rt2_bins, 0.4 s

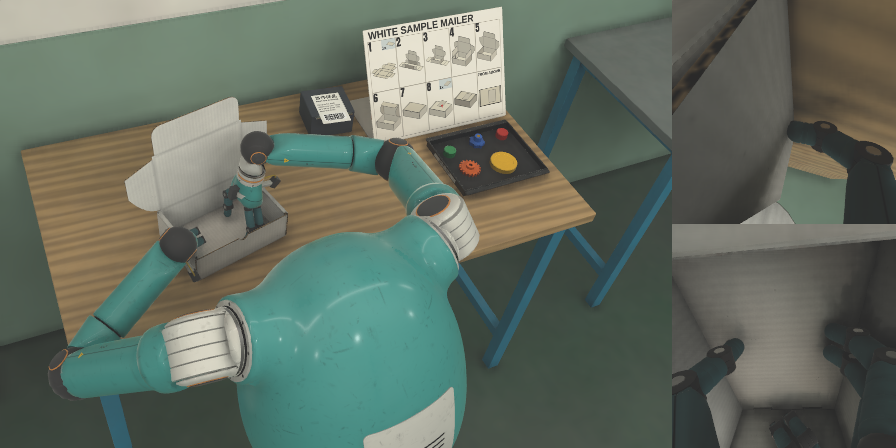R 488 -57 824, 3 18 -98, -100 -6 -4, 75, tips 0 -47 146, 12 45 147, -12 46 147. L 496 98 819, 59 -19 -79, 4 98 -21, 8, tips 0 11 129, 12 -15 128, -12 -14 130. Base. Camera -516 472 2123, 52 -42 -75, -54 -83 10

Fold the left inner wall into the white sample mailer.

0 128 128 128 128 128 128 100 128 128 128 128 129 128 128 128 128 128 130 127 137 124 136 255 128 128 128 128 128 128 128 128 128 128 128 128
